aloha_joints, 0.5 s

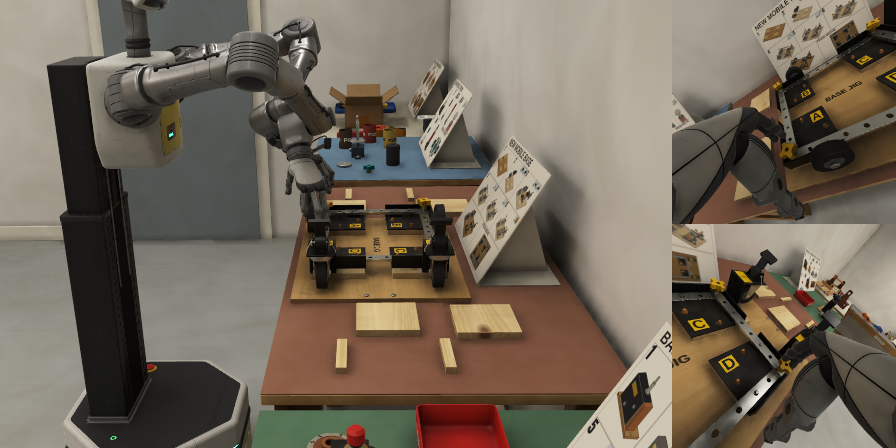R joints 98 55 -110 112 -106 88 -31, 526 -257 942, 0 0 -100, 33 -94 0, 95, tips 10 -5 134, 26 108 135, 7 105 135, -11 43 71. L joints 102 30 -100 116 -121 81 -54, 494 6 939, 0 0 -100, -98 -20 0, 97, tips 10 5 134, 25 -106 135, 7 -110 135, -11 -43 71. Torso joints 738. Base. Camera 632 -1946 1508, -3 94 -33, 100 2 -2
[1.773, 0.519, -1.750, 2.028, -2.108, 1.412, -0.937, 0.93, 0.010, 0.005, 0.134, 0.025, -0.106, 0.135, 0.007, -0.110, 0.135, -0.011, -0.043, 0.071, 1.707, 0.956, -1.912, 1.959, -1.849, 1.542, -0.543, 0.92, 0.010, -0.005, 0.134, 0.026, 0.108, 0.135, 0.007, 0.105, 0.135, -0.011, 0.043, 0.071, 0.738, 0.000, 0.000, 0.000]

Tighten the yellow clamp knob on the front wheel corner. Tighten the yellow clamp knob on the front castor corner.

[1.765, 0.489, -1.718, 1.912, -1.971, 1.543, -0.786, 0.56, 0.013, -0.015, 0.134, 0.025, -0.085, 0.136, 0.007, -0.088, 0.135, -0.011, -0.044, 0.071, 1.727, 1.000, -1.900, 1.817, -1.615, 1.647, -0.382, 0.55, 0.013, 0.016, 0.134, 0.026, 0.088, 0.135, 0.007, 0.085, 0.135, -0.011, 0.043, 0.071, 0.737, 0.000, 0.000, 0.000]
